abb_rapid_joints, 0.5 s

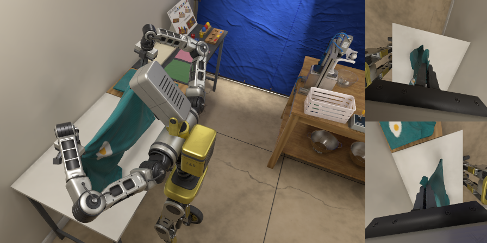R joints 156 56 -118 98 -60 104 -51, 383 -301 526, 23 0 -97, -97 1 -23, 4. L joints 147 65 -120 111 -67 98 131, 380 310 425, 15 0 -99, 99 -2 15, 4. Torso joints 485. Base. Camera -274 738 1385, 25 -64 -73, -91 -41 4
T_ROB_R: MoveAbsJ [156.5,56.0,-118.2,98.1,-60.0,103.8,-51.0], vmax, fine, tool0;
T_ROB_R: g_MoveTo 3.7;
T_ROB_L: MoveAbsJ [147.3,65.4,-119.9,110.6,-66.9,98.0,130.7], vmax, fine, tool0;
T_ROB_L: g_MoveTo 4.0;
Set_torso [485.3];
Set_base [0.0,0.0,0.0];

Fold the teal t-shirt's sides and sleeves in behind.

T_ROB_R: MoveAbsJ [147.9,53.9,-120.5,95.2,-64.2,96.0,-54.2], vmax, fine, tool0;
T_ROB_R: g_MoveTo 0.0;
T_ROB_L: MoveAbsJ [138.7,61.6,-123.0,106.0,-72.6,87.5,128.2], vmax, fine, tool0;
T_ROB_L: g_MoveTo 0.0;
